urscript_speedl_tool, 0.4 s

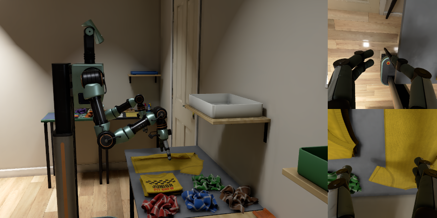R 18 538 1566, 17 99 4, -21 -1 98, 126, tips 0 -75 146, 12 74 147, -12 74 147. L -131 537 2077, 19 98 -3, 20 -7 -98, 35, tips 0 27 145, 12 -26 146, -12 -25 146. Base. Camera 1413, 0 18 98, 100 -1 0

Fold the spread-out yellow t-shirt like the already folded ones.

speedl(in_tool([-0.018, -0.006, 0.009, 0.01, 0.01, 0.07]), a=5) # right
rq_move(9) # right
set_thumb([0.000, 0.019, 0.000]) # right
set_index([0.000, -0.017, 0.000]) # right
set_middle([0.000, -0.017, 0.000]) # right
speedl(in_tool([0.000, 0.001, 0.000, 0.00, 0.00, 0.00]), a=5) # left
rq_move(183) # left
set_thumb([0.000, 0.000, 0.000]) # left
set_index([0.000, 0.000, 0.000]) # left
set_middle([0.000, 0.000, 0.000]) # left
set_base([0.000, 0.000, 0.000])
